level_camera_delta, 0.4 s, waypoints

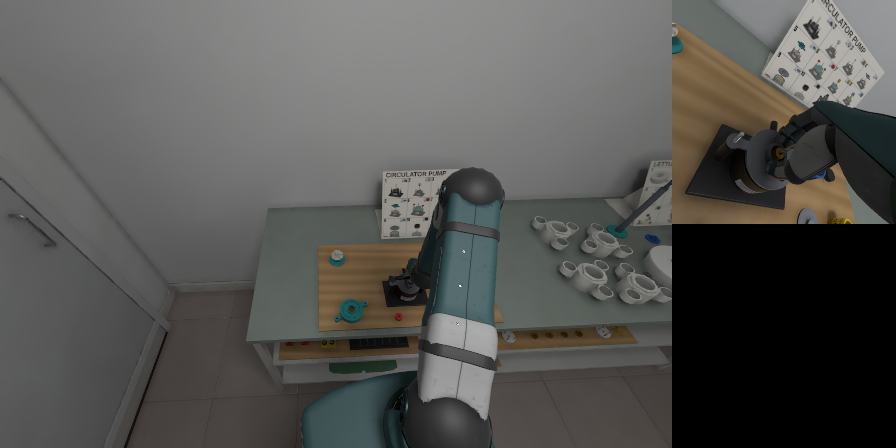R 264 879 545, 0 100 0, 27 0 96, 26, tips 15 26 125, 24 66 126, 6 67 126. Camera 1739, 0 73 68, 100 0 0

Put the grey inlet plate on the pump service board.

R490394503500497500485t501509498i499496499m500496499
